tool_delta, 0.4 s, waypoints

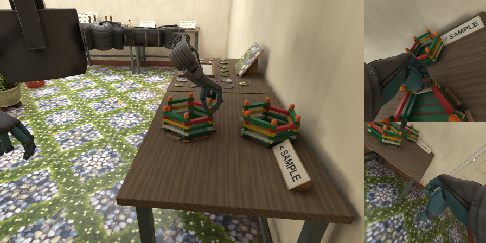R -418 327 449, 0 100 0, 100 0 -10, 61, tips 15 9 125, 23 84 125, 7 84 125, -10 40 66. L 103 367 772, -1 100 0, -99 -1 -15, 9, tips 16 -34 124, 23 -58 125, 6 -59 125, -11 -43 56. Base. Camera 1280, 0 48 88, 100 1 0

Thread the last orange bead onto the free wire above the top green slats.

Rt500500500i500500500m500500500r500500500 L500500500500500500507t500505500i500496500m500495500r500500500 B500500500
